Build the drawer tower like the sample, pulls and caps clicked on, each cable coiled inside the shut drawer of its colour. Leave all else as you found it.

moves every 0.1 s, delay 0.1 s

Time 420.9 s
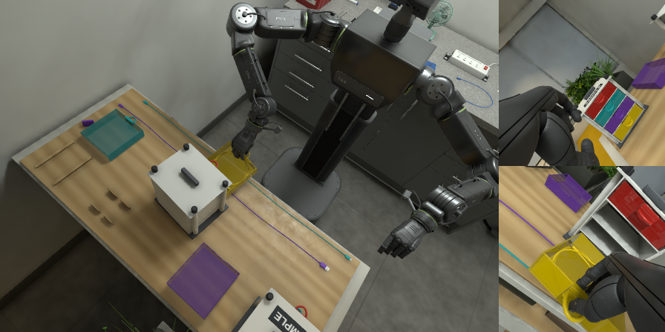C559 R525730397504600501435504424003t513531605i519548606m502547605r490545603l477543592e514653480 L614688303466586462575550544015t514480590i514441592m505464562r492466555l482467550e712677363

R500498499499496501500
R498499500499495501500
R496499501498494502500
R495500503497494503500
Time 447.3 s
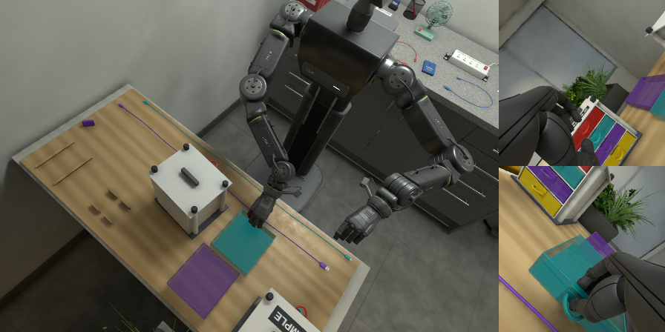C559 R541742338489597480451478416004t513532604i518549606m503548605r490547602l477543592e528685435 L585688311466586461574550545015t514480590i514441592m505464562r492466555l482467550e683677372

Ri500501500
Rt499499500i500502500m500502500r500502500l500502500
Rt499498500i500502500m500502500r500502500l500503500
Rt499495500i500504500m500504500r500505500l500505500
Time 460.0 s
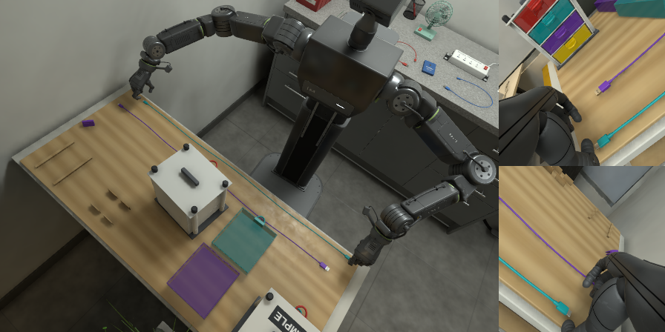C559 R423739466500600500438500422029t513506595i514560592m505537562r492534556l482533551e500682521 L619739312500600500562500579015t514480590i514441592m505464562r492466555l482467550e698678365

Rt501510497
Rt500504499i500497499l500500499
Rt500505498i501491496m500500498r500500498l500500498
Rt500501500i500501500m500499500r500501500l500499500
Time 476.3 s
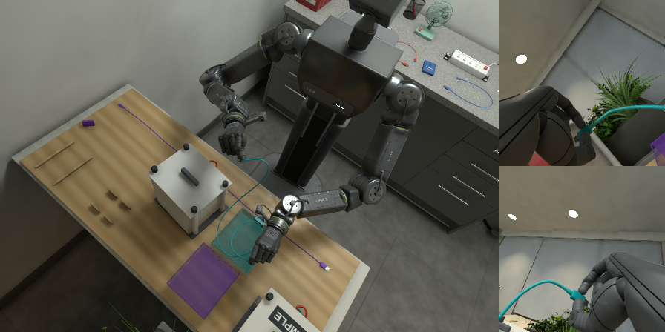C559 R515661347523537410469415457001t514528591i516547592m505538553r491536547l482535543e495704460 L528713297462553424533584542002t514472591i515453592m506462552r491465547l482465543e627710362

R475474465503495504500 L489482483496499494500
R476474466503495504500 L499460477499502493500
R477476469503496504500 L505446474502503493500
R479479474503497503500 L508440476503503492500e505466472
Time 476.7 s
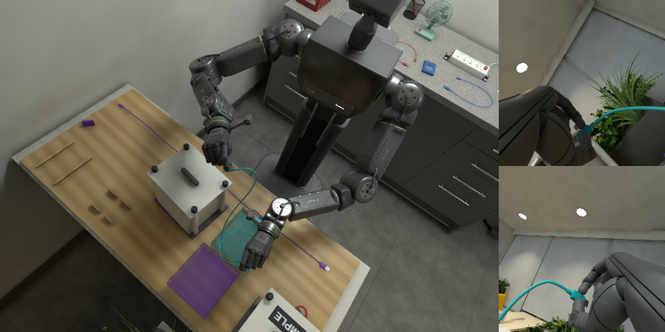C559 R506653335528541413475416452001t514528591i516547592m505538553r491536547l482535543e487686452 L523706290467552421538584539002t514472591i515453592m506462552r491465547l482465543e618706361

R483483480502498502500 L508444480504503491500
R489488489502499502500 L506461487504502491500
R495494497 L503482494505499490500
R500500506501501501500 L497509502506496489500
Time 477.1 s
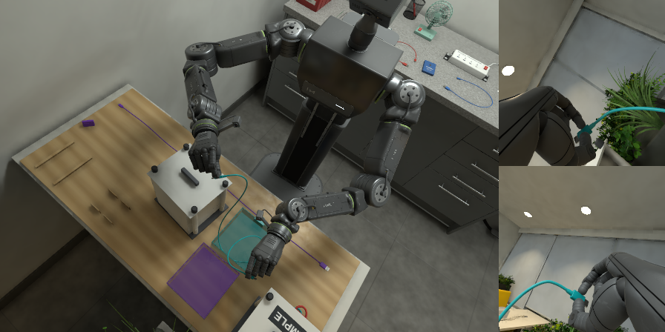C559 R501647328529544415479416449001t514528591i516547592m505538553r491536547l482535543e484668448 L526689283472560425549576543002t515472591i515453592m506462552r491465547l482465543e620693352

R504505513501502500500 L493532507507493488500
R507510520502502500500 L489552512508491488500
R510513525502502500500 L489563514508489488500
R511515529501503500500 L490565514509489488500e465503523
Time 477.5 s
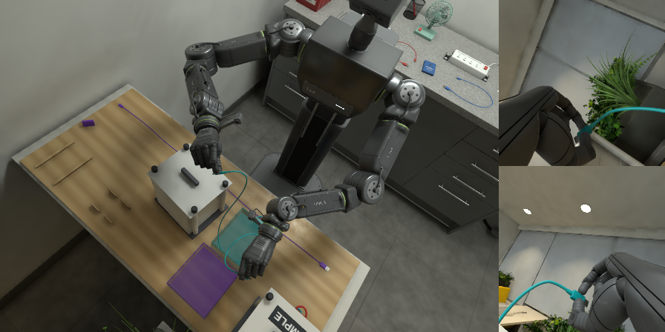C559 R502650334527546415478417448001t514528591i516547592m505538553r491536547l482535543e483674453 L523705286489570429554564554002t515472591i515453592m506462552r491465547l482465543e612694356

R512516532501504500500 L493563515510491490500
R512517533500504500500 L503558520512494492500
R513516532500504500500 L513555528515497495500
R513515529500505501500 L525552538516499497500
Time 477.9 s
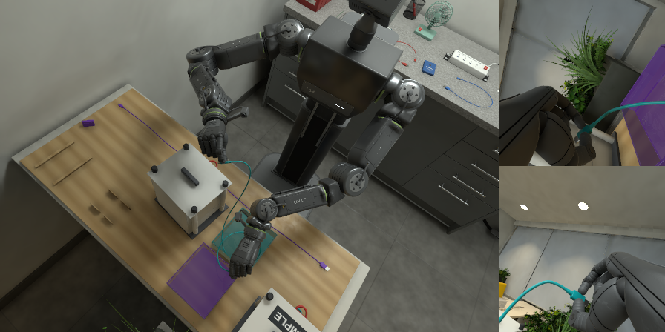C559 R505656344523546414475418449001t514528591i516547592m505538553r491536547l482535543e484682459 L522725291502578438555552566002t515472591i515453592m506462552r491465547l482465543e605696362

R512513525501505501500e504516520 L532548544517501499500
R509510519501505500500 L532539542514502500500
R507507513501504500500 L526529534511503500500e531521504
R504504508500503500500 L516516521507502500500e519510501
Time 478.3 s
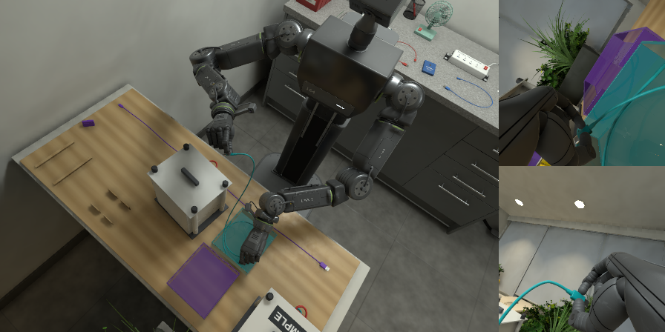C559 R508660352517547414472418450001t514528591i516547592m505538553r491536547l482535543e486690468 L532742308502589454557537574002t515472591i515453592m506462552r491465547l482465543e618710365

L508507509
hold
hold
hold
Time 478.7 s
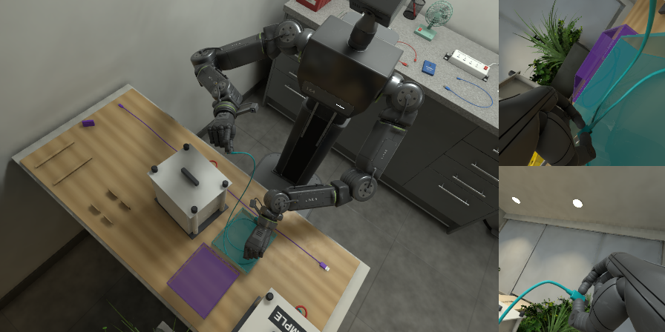C559 R508661353516547413472418450001t514528591i516547592m505538553r491536547l482535543e487691468 L534744310501590457557535574002t515472591i515453592m506462552r491465547l482465543e621710365

hold
hold
R502499500
R503499500 L502498500
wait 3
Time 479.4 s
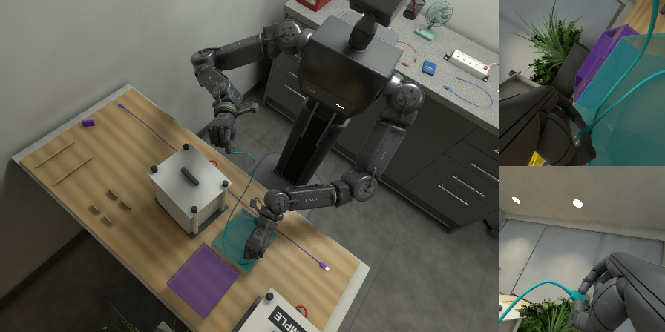C559 R508661353516547413472418450001t514528591i516547592m505538553r491536547l482535543e487691468 L534744310501590457557535574002t515472591i515453592m506462552r491465547l482465543e621710365

R502496495499502501500 Lt503484491i504516488r500499500
R503492489498504502500 Lt501494498i501506497
R504486479495506504500 Lt500501500i500499500r500501500
R505481471493507507500 Lr500501500
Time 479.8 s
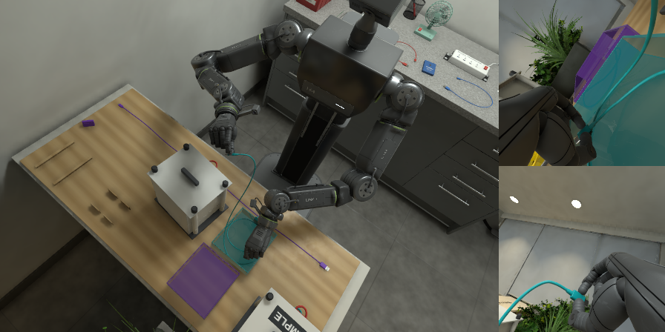C559 R508660351513546412472417452001t514528591i516547592m505538553r491536547l482535543e488692465 L534744310501590457557535574002t515472591i515453592m506462552r491464547l482465543e621710365

R506476463492508508500 L502498500t500502500i500497500
R508474459491508509500 L503494499t500503500i500497500
R510474457490508510500 L505484497t499506500i499493500m500500502r500500501l500500501
R512476459489509510500 L509473494t499508500i499490499m500501505r500500503l501502502
